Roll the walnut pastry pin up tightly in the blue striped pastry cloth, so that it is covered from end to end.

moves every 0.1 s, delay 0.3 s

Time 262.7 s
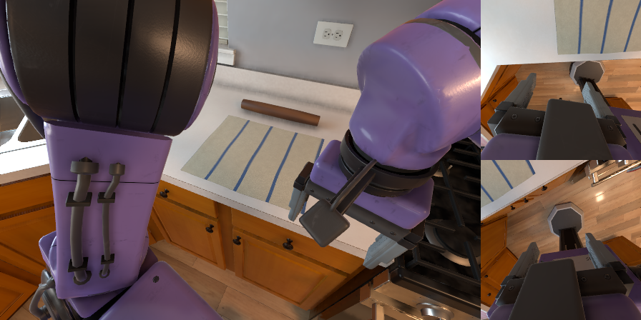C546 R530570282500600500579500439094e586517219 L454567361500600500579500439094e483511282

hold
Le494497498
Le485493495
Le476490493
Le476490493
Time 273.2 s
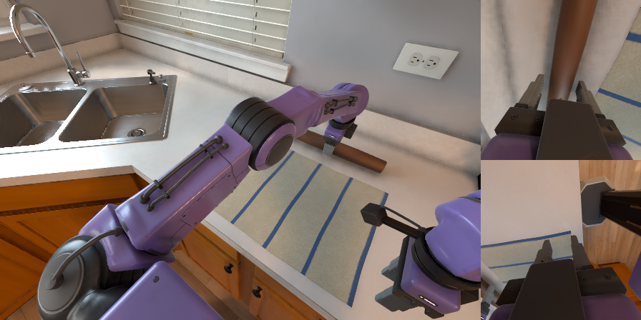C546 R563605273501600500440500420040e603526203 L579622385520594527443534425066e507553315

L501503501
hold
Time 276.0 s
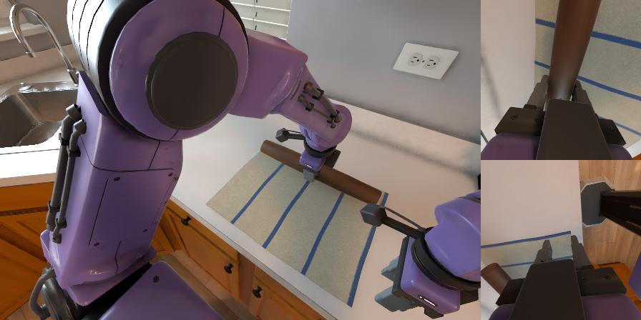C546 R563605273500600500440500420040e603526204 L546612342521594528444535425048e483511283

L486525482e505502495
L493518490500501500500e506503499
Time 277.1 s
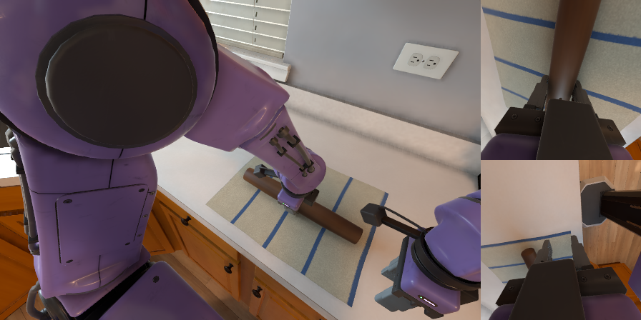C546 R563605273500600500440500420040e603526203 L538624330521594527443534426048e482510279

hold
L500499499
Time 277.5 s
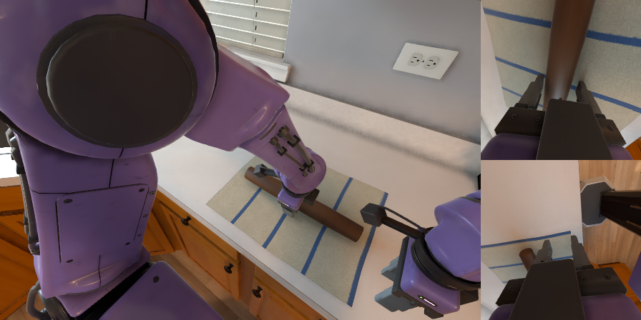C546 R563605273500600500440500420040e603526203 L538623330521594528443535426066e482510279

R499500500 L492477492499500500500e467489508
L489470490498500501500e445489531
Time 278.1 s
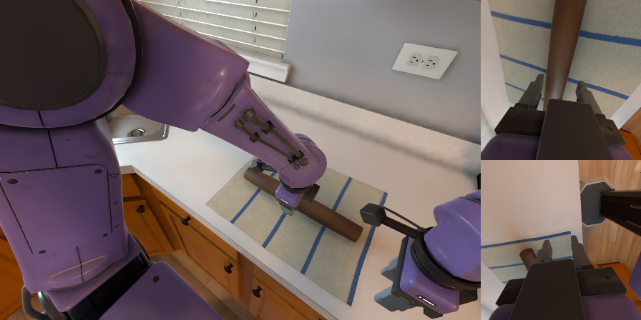C546 R562605273500600500440500420040e603526204 L534614326520595525442532425065e466506286

R478517514 L431499504490500509493e404557563
R478520515 L431508504489500509500e412571555
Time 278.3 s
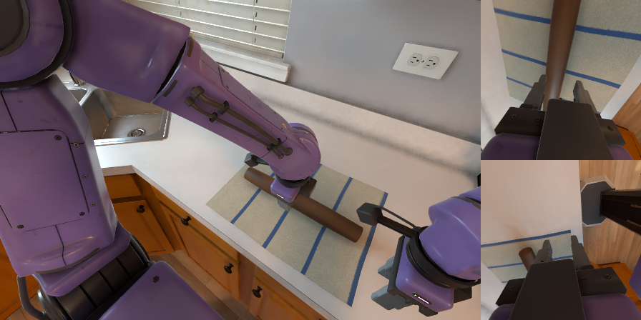C546 R560607275500600500440500420040e602525207 L524609326517596522442528423046e451508296

R479525515 L434517503489500510500e423583545
R481530514 L444529501489500509500e442584534
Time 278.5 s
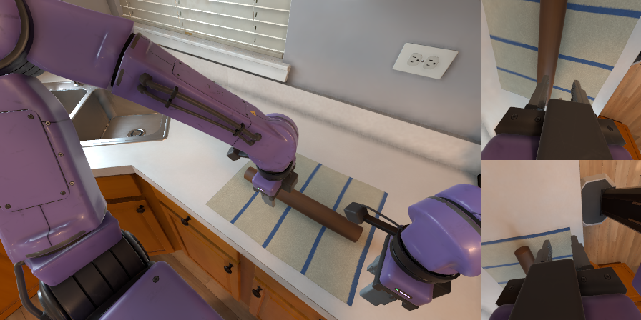C546 R557609277501600500440500420040e600525212 L515609327514597517441522422039e434516307

R484533512 L456539500491500509500e460579526
R488529509 L469538499493500507500e476563517
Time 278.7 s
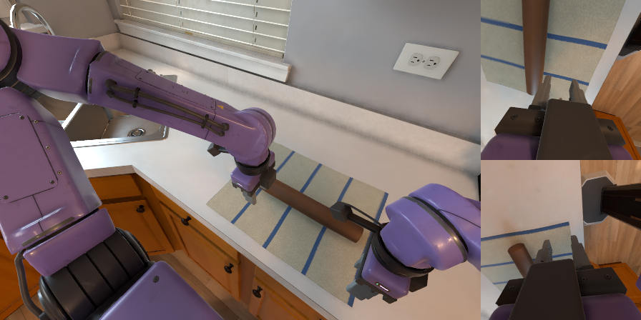C546 R553615280501600500440500420040e599525217 L502612327508599509440512421039e420531316

R492522506 L479530499495500506500e486547511
R496512503 L488517498e493526505
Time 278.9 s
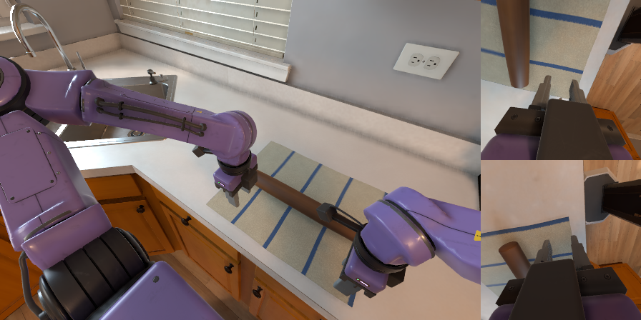C546 R550619282501600500440500420040e597527223 L496617327505600505440507421039e411545321

L494508498
hold
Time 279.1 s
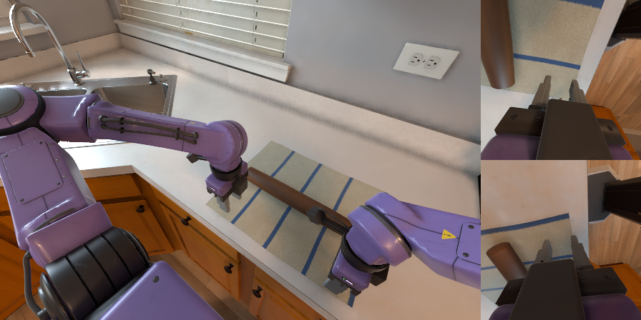C546 R548624283501600500440500420040e596528227 L491624327501600501439501421039e408555323

R500500499
hold
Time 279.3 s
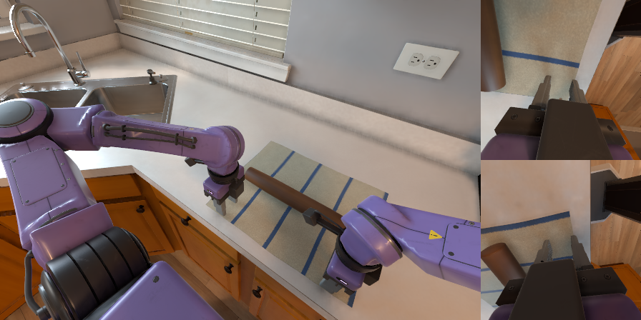C546 R548625284501600500440500420040e596529228 L490625327500600500439500420039e407558323

hold
R500503500 L500503500
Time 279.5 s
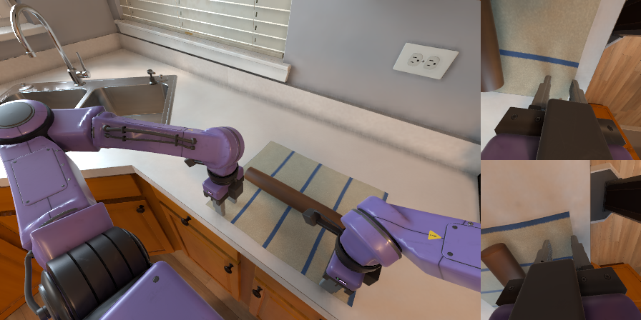C546 R548625284501600500440500420040e595529229 L490625327500600500439500421039e407558324

R499507499 L500507499
R499510499 L500509499
R500510500 L500510500
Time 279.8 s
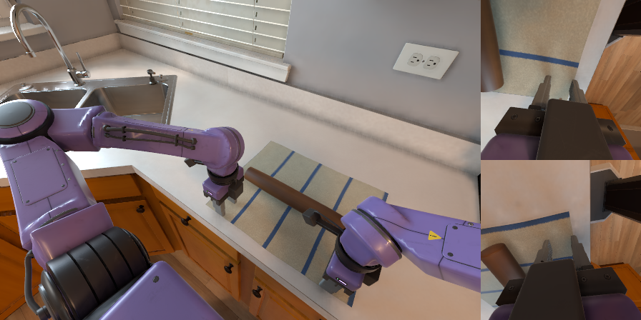C546 R548625283501600500440500420040e596529228 L490625327500600500439500421039e407558323

R500508500 L500508500
R500507500500500500497 L500506500500499500497
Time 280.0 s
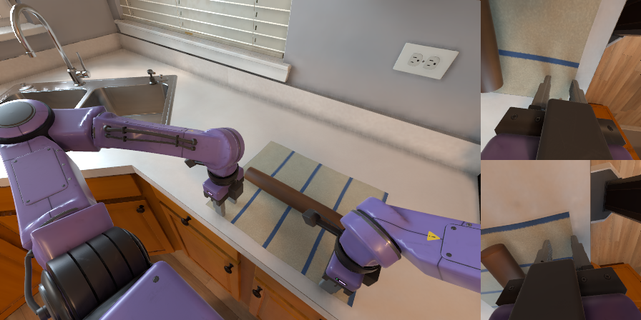C546 R547627283500600500440500420039e595529230 L490627327500600500439500421039e407558324

R500505500 L500505500499499500490
R501504501500500500493 L500503501499500500494
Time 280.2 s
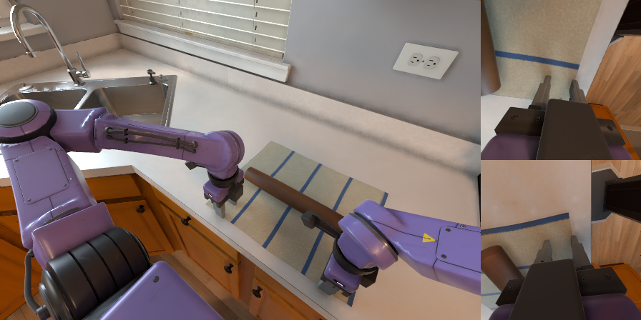C546 R548627284500600500440500420039e596530230 L490627327500600501439500421039e407558324

R502503502 L500503502500500500503
R503502503500500500493 L501502503500500500494
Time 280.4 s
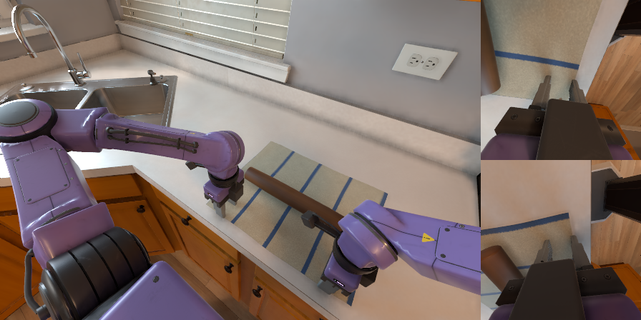C546 R547627284500600500440500420037e596530231 L490627328500600500440500420029e408558325

R503502503 L501502503
R503502503500500500493 L502502504500500500493
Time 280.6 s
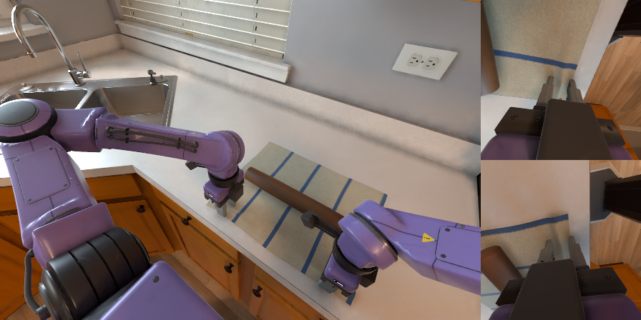C546 R547627284500600500440500420031e596530230 L490627327500600500440500420032e408558325

R503502503 L502502504
R503503503500500499494 L502502504500500500494
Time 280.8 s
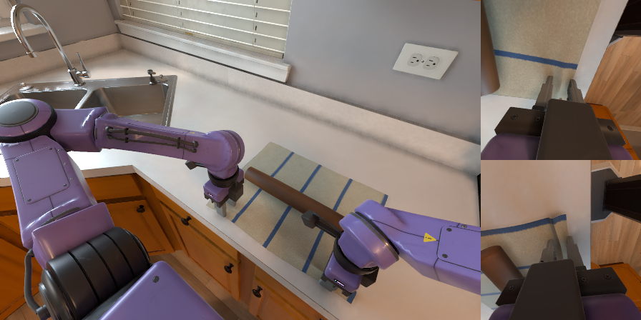C546 R548627284500600500440500420024e596530230 L490627327500600500440500420025e408558324

L502502503
R502502503500500500496 L502502503500500500496
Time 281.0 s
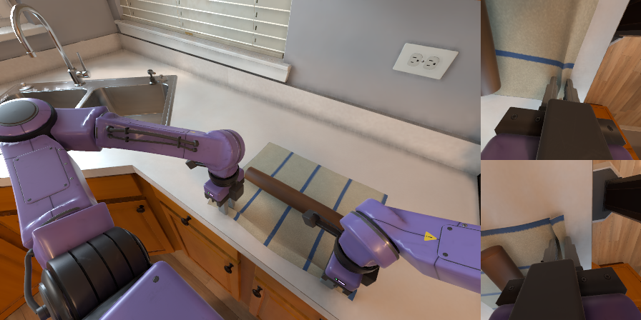C546 R548627284500600500440500420017e596530230 L490627328500600500440500420018e408557324

R503502503 L502502503
R503503503500500500495 L502503504500500500495
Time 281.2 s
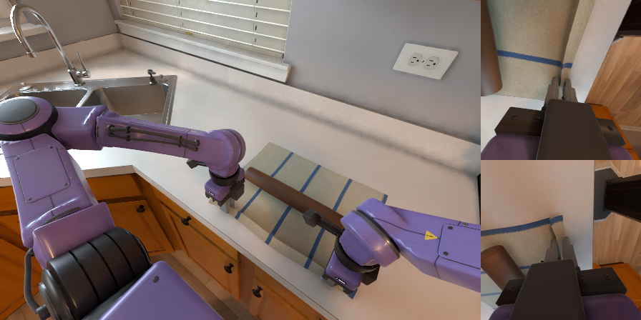C546 R548627285500600500440500420012e596530230 L491627328500600500440500420012e408557325

R503503503 L502502504
R502503503 L502502503
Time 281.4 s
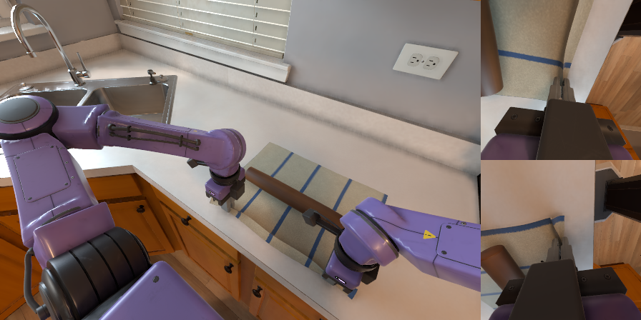C546 R549627285500600500440500420007e596530230 L491627329500600500440500420007e409556325

R502503503
hold
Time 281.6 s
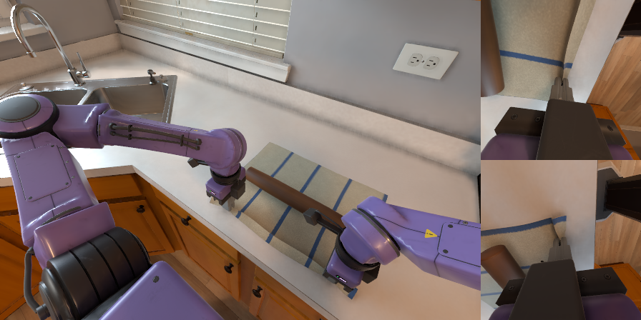C546 R549627285500600500440500420002e596530230 L491627329500600500440500420002e409556325

L501503502
hold
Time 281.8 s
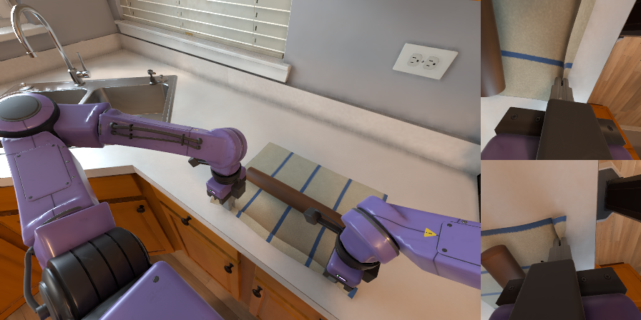C546 R549627286500600500440500420002e596530231 L492627329500600500439500420002e410555325

hold
R504498504 L502498505
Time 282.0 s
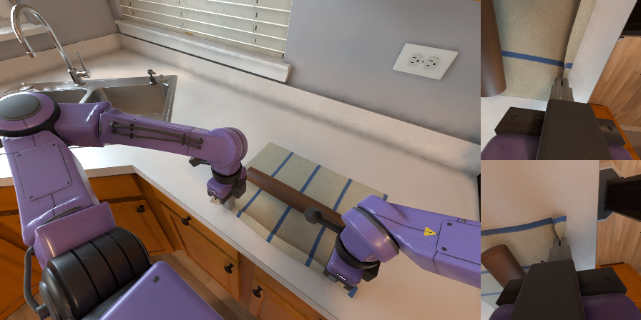C546 R549627286500600500440500420002e596530231 L492627330500600500439500420002e410555325

R507493508 L505493508e503499502
R512483515 L510483515e508495504
R515473519 L514474519
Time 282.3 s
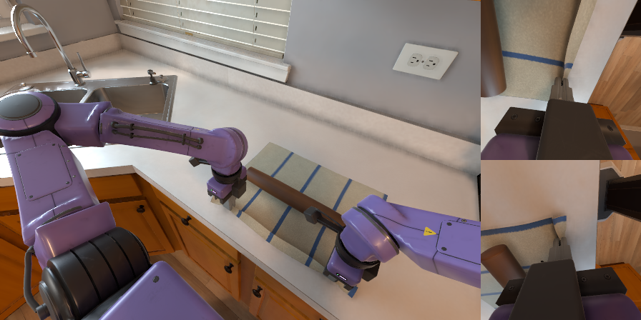C546 R549627286500600500440500420002e596530231 L492627330500600500440500420002e410555325

R519468524 L519468525501499499500
R523469528 L522469528
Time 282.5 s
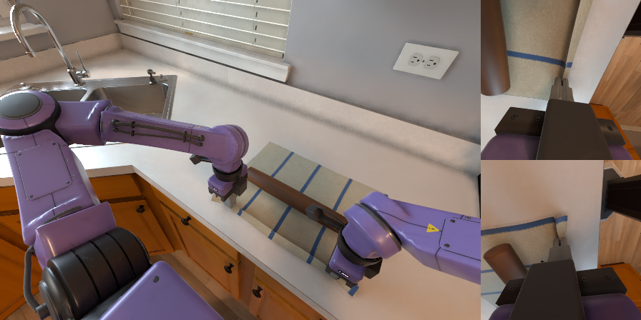C546 R551625288500600500440500420002e596530229 L493625331500600500440499420002e411554325

R526474532 L524474532
R527480535 L526480536
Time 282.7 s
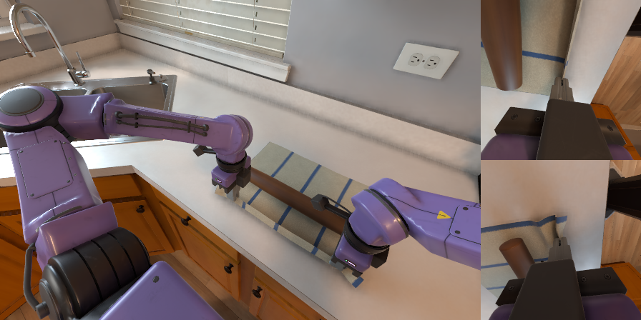C546 R554619292500600500440500420002e597529228 L496620336500600500440500420002e414551326

R529490537 L527489539
R529499538 L528497539
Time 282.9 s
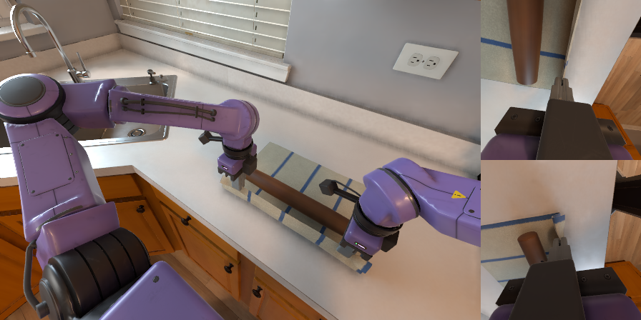C546 R558614297500600500440500420002e596529229 L500614341500600500440500420002e418546327

R528507535 L527505536
R525511531 L524510532
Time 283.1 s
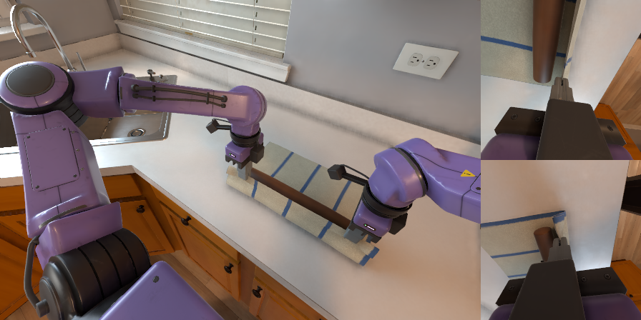C546 R564612305500600500440499420002e596531231 L506612349500600500440500420002e424542328

R520514525 L519515526
R515516519 L513517520
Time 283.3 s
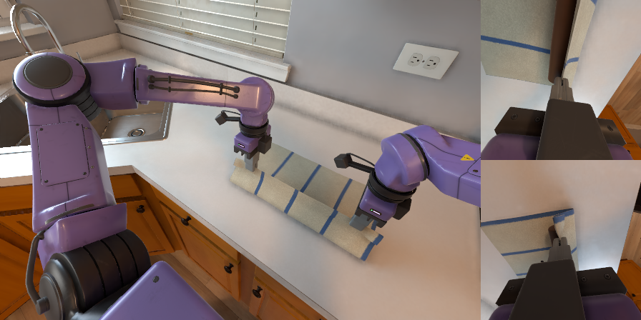C546 R568612310500600499440499420002e595533235 L510612354500600500440500420002e431541330

R510515512 L508515514
R506513508500500499510e497505507 L505512509501500500510
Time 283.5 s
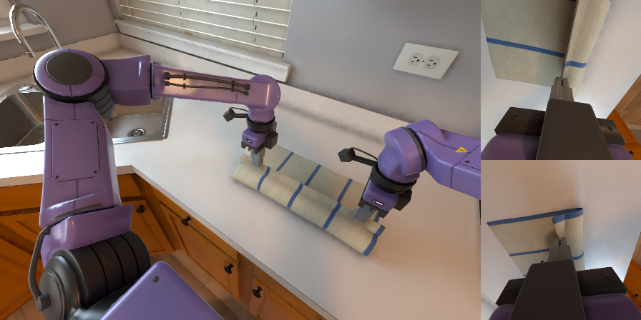C546 R572615316500600499440499420002e595536238 L514615360500600500440500420002e436541332

R504508505500500499507 L503507506501500500507
R503503504500500500514 L503503505501500500513
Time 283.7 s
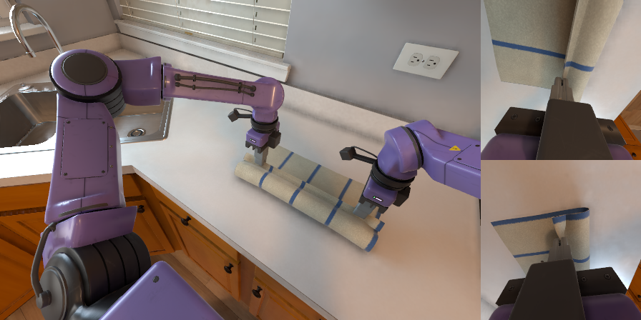C546 R574617318500600500440499420002e595538240 L515617362500600500440500420002e439542333

R504491506 L504491506500500500500
R506480505501500500522 L507481503500500500506
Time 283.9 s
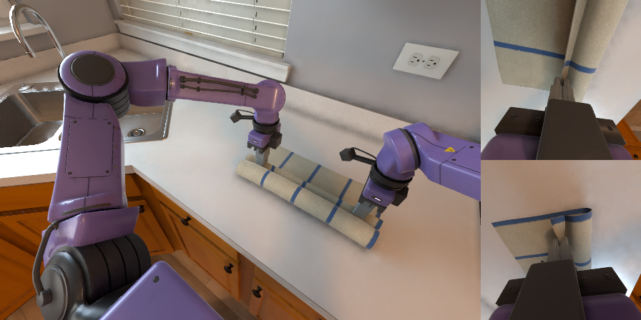C546 R575619319500600499440500420009e594539241 L516619363500600500440500420009e440542334

R508474492 L512476488
R510474476500500500518 L516480469e505487493
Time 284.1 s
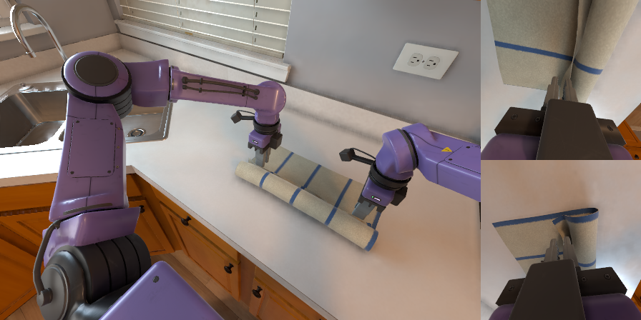C546 R576618320500600499440499420019e594539242 L517618364500600500440500420018e441542334

R512478462 L518487452e506486492
R513483456500500500518 L519493445500500500503e508486492
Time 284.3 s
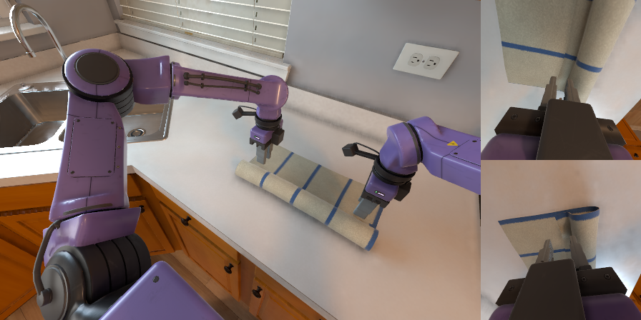C546 R577614320500600500440500420035e594537240 L519614363500600500440500420019e442540333

R513487453 L519497443e512485492
R512489453499500500517 L519500444e515485491
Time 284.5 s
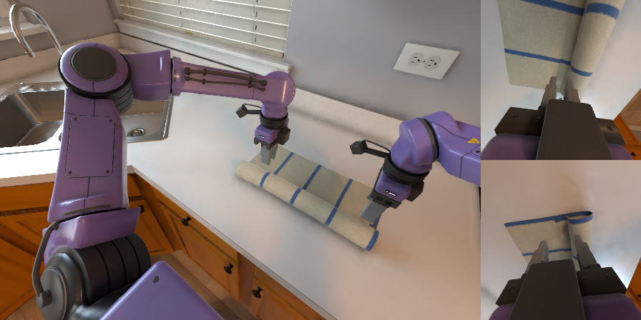C546 R579609312500600500440500420067e596534234 L523611353500600501440501420022e443538332

R511490455 L518500445e517485491
R510491457499500500506 L517500447e518486491
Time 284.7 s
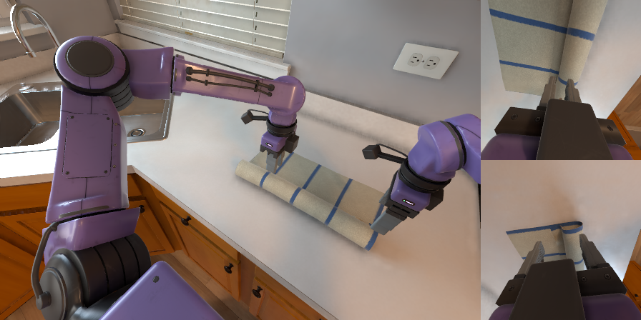C546 R581607306500600501440501420071e599531227 L525611346500600501440501420022e445535330

R509492466 L513500458
R506495475 L510500470500500500503
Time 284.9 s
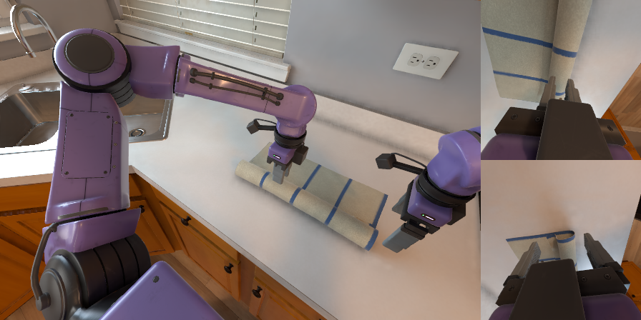C546 R583605298500600500440500420088e602529219 L528611336500600501440501420022e448532328

R503497487 L505500485
hold
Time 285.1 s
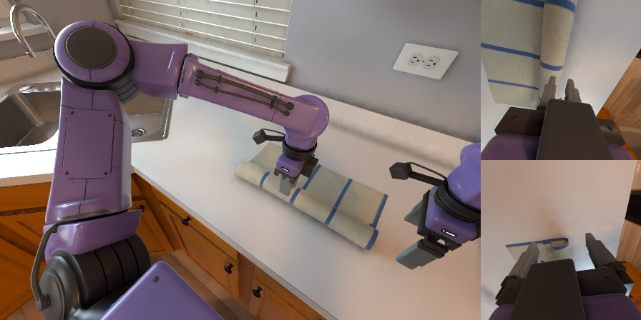C546 R585604290500600501440501420094e604529212 L531611327500600501440501420022e451530327

hold
hold
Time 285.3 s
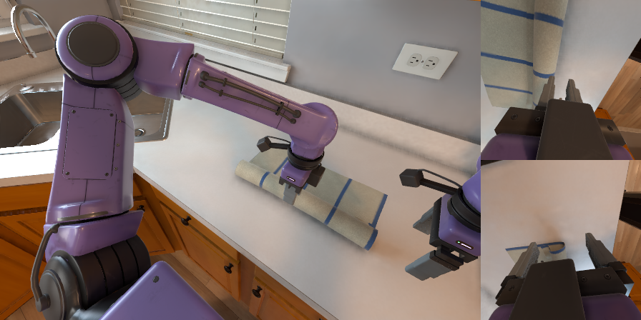C546 R585603288500600500440500420094e604529209 L532611324500600501440501420025e453529326

hold
hold
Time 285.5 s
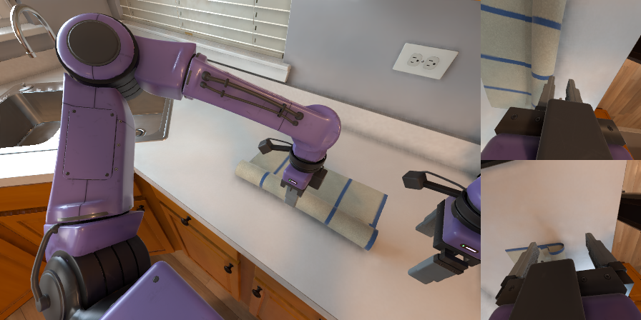C546 R585603288500600500440500420094e605528209 L532611324500600501440501420025e453529326

L502505501499501500500
L504511503
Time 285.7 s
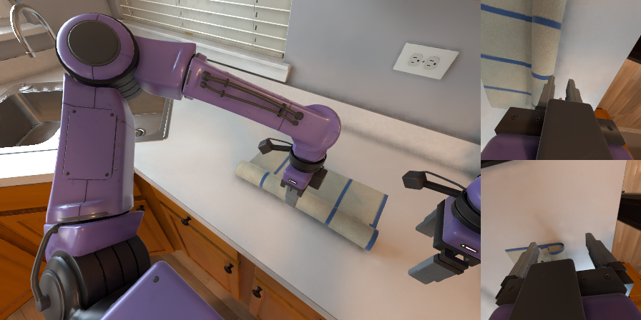C546 R585603288500600500440500420094e605528209 L532611324500600501440501420025e453529326

L504515504
L504514505
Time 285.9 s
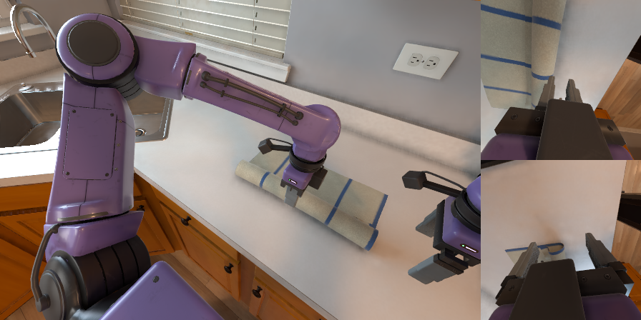C546 R585603288500600500440500420094e604528209 L533611324500600500440501420025e453529326

L508508509
L512502515
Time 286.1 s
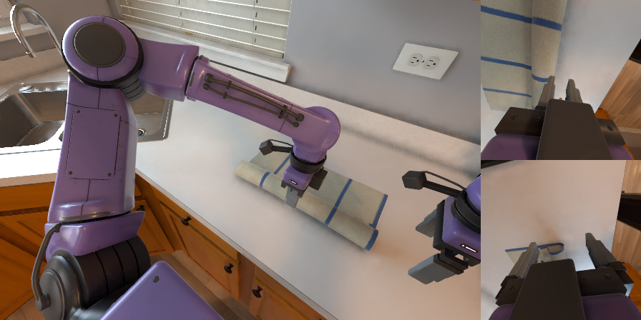C546 R585603288500600500440500420094e605528209 L534614325500600500440500420025e454530327

L514499519
L515500521
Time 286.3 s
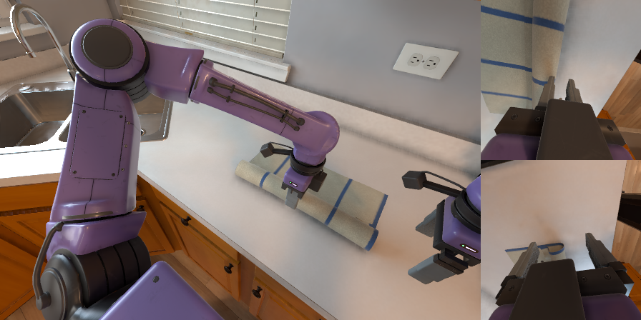C546 R585603288500600500440500420094e604528209 L534616326500600500439500420025e456531328

L516500521e513509505
L515501520
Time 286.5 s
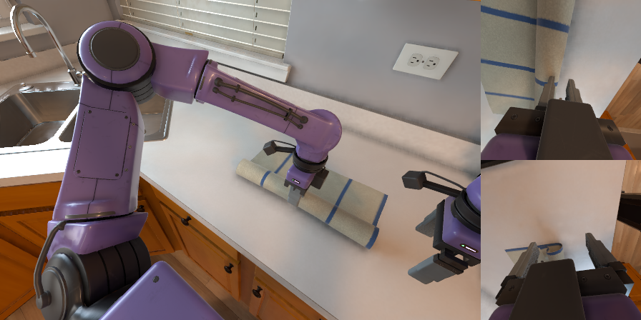C546 R586603288500600500440500420094e605528209 L538615330500600500440500420025e458532328

L515503520
R500500500 L515503520
